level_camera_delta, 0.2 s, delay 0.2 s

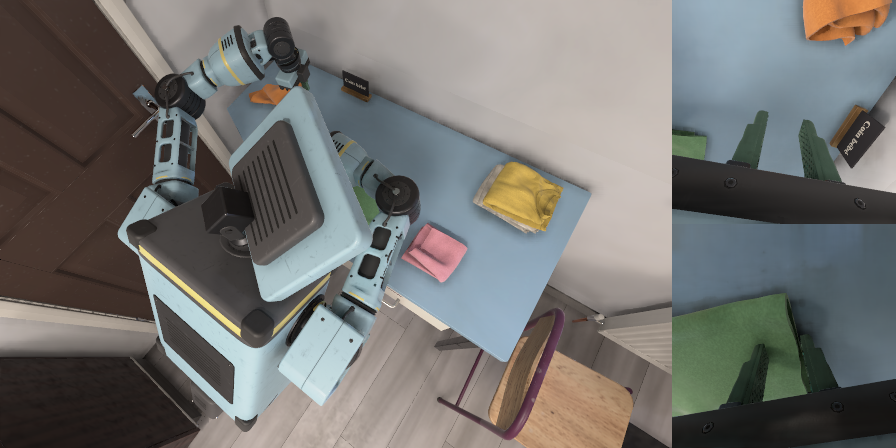R -134 906 515, 10 99 -6, -85 12 52, 34. L -184 751 768, 9 99 12, 43 -15 89, 34. Base. Camera 1746, -10 92 38, 99 10 0

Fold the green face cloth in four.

R500503500 L500500500 B500500500
